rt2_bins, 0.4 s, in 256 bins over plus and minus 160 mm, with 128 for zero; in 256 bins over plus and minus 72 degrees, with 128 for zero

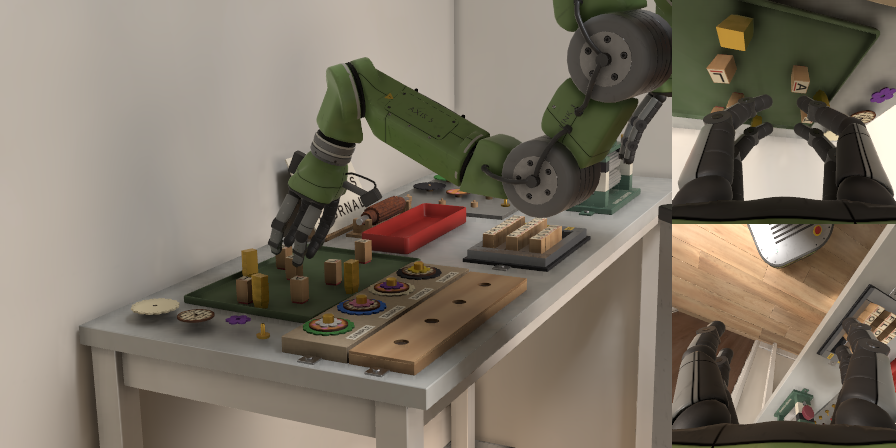R 340 -153 176, 0 0 -100, 34 94 0, 126, tips 18 -74 147, 18 74 147, -18 74 147, -18 -74 147. L 381 449 80, 26 30 -92, -77 64 -1, 26, tips 18 22 147, 18 -21 147, -18 -21 147, -18 21 147. Base. Camera -1139 847 497, 93 -28 -24, -30 -95 -3

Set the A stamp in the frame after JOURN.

0 128 128 128 128 128 128 0 128 128 128 128 128 128 128 128 128 128 128 128 118 136 125 128 129 123 202 128 128 128 128 128 128 128 128 128 128 128 128 128 128 128
